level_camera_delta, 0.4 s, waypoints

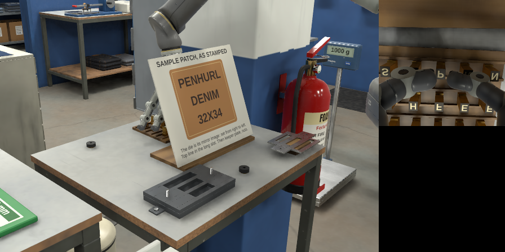R -15 409 1127, 16 97 -17, -71 0 -70, 11, tips 0 -18 158, 30 125 157, 0 16 160, -30 125 157. Base. Camera 446, 0 35 94, 100 -1 0

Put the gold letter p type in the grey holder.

R500500500500500500492t500502500i500500500m500496500r500500500 B500500500
